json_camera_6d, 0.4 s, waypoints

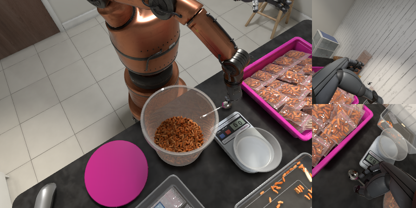R 313 -50 855, -2 -4 100, 40 92 4, 8, tips 12 22 104, 18 56 106, 5 29 81, -11 55 102. L 351 -296 612, 16 87 -47, -98 18 0, 81, tips 13 10 103, 18 -89 104, 3 -89 105, -11 -90 102. Camera 866, -9 -49 -87
{"right": {"position": [0.313, -0.050, 0.855], "rotation": [0.918, -0.398, 0.002, 0.397, 0.917, 0.039], "gripper": 0.008, "thumb": [0.012, 0.022, 0.104], "index": [0.018, 0.056, 0.106], "middle": [0.005, 0.029, 0.081], "ring": [-0.011, 0.055, 0.102]}, "left": {"position": [0.351, -0.296, 0.612], "rotation": [-0.086, -0.465, -0.881, -0.984, 0.180, 0.001], "gripper": 0.081, "thumb": [0.013, 0.010, 0.103], "index": [0.018, -0.089, 0.104], "middle": [0.003, -0.089, 0.105], "ring": [-0.011, -0.090, 0.102]}}

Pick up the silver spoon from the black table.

{"right": {"position": [0.291, 0.002, 0.907], "rotation": [0.916, -0.401, -0.004, 0.401, 0.915, 0.030], "gripper": 0.008, "thumb": [0.013, 0.022, 0.104], "index": [0.018, 0.056, 0.106], "middle": [0.005, 0.029, 0.081], "ring": [-0.011, 0.055, 0.102]}, "left": {"position": [0.351, -0.296, 0.612], "rotation": [-0.086, -0.466, -0.881, -0.984, 0.180, 0.001], "gripper": 0.081, "thumb": [0.013, 0.010, 0.103], "index": [0.018, -0.089, 0.104], "middle": [0.003, -0.089, 0.105], "ring": [-0.011, -0.090, 0.102]}}
